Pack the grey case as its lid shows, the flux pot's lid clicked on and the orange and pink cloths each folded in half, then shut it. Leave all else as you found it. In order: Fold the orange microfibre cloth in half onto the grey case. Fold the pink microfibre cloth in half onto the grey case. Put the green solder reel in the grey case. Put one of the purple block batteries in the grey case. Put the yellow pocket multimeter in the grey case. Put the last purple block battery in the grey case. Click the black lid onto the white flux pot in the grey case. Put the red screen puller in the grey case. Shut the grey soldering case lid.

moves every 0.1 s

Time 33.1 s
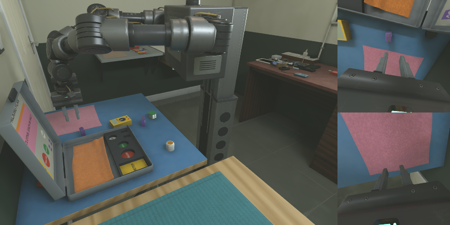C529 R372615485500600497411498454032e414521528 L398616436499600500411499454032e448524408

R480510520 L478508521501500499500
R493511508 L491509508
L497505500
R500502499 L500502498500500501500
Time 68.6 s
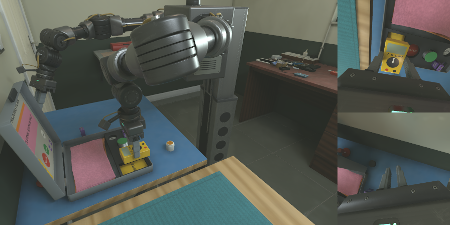C529 R365601433474587457415500552016e419530512 L474616384500600500453500588055e504521338

hold
L498506500
L497513498
L497521497
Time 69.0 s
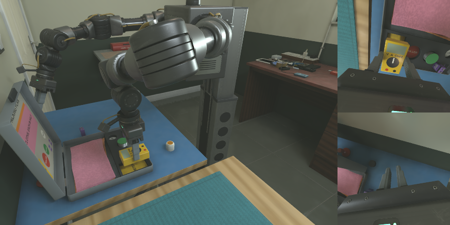C529 R365601433474587457415500552016e419530512 L473619383501600500453500588055e503523338

L497524497
L498523499
L499518500500500501500
L499513500
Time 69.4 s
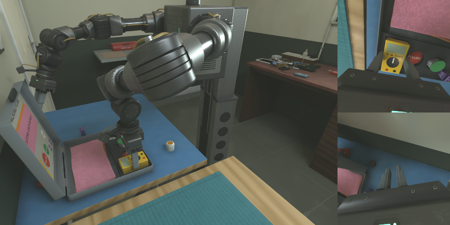C529 R365601433474587457415500552016e419530512 L472627382500600500453500588055e502528338

L501510500
hold
hold
hold
L501500501500500500510
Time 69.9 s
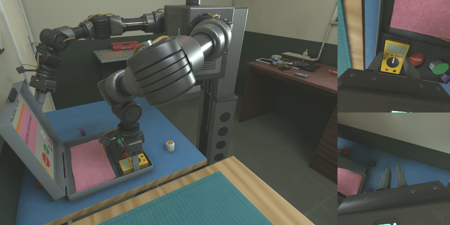C529 R365601433474587457415500552016e419530512 L472629382500600500453500588055e502530338

L501500501500500500508
hold
hold
R503500505501502499528 L500494500
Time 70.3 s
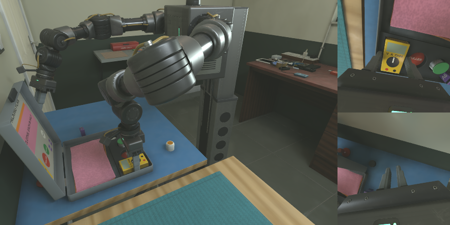C529 R365601433474587457415500552016e419530512 L473629383500600500453500588063e502530338

R508501513502505499500 L500483499
R515503525504509497500 L494470504500501501529e498478502
R523504537506513495500 L486459512499502501500
R528505545507517493500 L474455521498504503500
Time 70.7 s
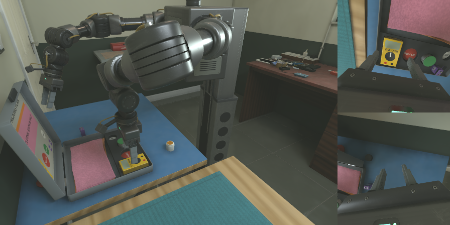C529 R371602443473590466423500563044e416529520 L469617385498600500454500589086e501523339

R530506548508518493500 L465458528498505504500
R531507549508518492500 L460464532498506504500
R531506548507518491500 L459466533498506504500e461466533
R531506548506518491500e496489525 L458466532498506505500e465461536
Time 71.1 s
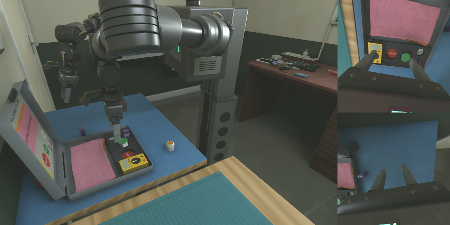C529 R382604462475595481440501580044e413529532 L454603396492600497461500592092e488512348

R532506547506518491500e497479522 L458465532498507506500e471463535
R533506548506518490500e499473520 L459466532498507505500e475471533
R534505547506518489500e500473520 L459465533499507505500
R533506547505518489500e501475523 L459466532499506505500
